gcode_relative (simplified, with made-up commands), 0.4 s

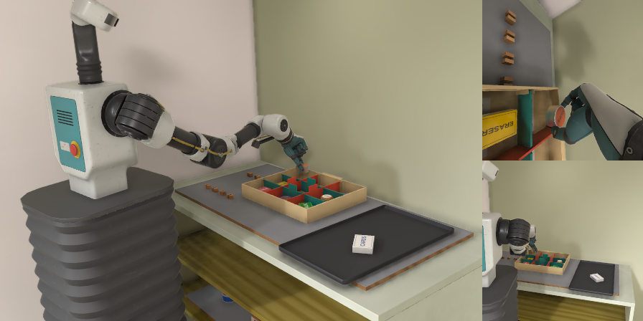R 733 -139 93, 29 -39 -87, 80 59 0, 27, tips 15 16 124, 15 73 125, 7 44 63, -10 43 56, -22 41 51. Base. Camera -748 -1301 689, 68 68 -29, 69 -72 -6

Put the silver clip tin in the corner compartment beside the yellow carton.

G91 G1 X0.0 Y-0.1 Z-41.9 A0.0 B0.0 C0.0 S12.4
